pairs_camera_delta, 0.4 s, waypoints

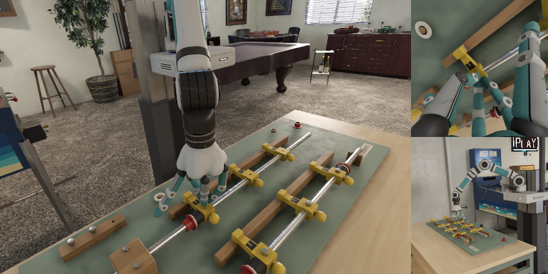R -1 141 515, 6 88 46, 67 31 -67, 0, tips 0 -10 147, 104 -34 137, 8 4 146, -4 0 149, -104 -34 137. Base. Camera 452, -6 -88 -47

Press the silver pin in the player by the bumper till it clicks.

position x=+0 y=+7 z=+7 rotation rx=+0.5 ry=+0.0 rz=+0.0 thumb thumb_x=+0 thumb_y=+3 thumb_z=-2 index index_x=+1 index_y=+0 index_z=-1 middle middle_x=-4 middle_y=-1 middle_z=-1 ring ring_x=+2 ring_y=+4 ring_z=+0 little little_x=-2 little_y=+0 little_z=-1 | base forward=+0 left=+0 turn_left=+0.0
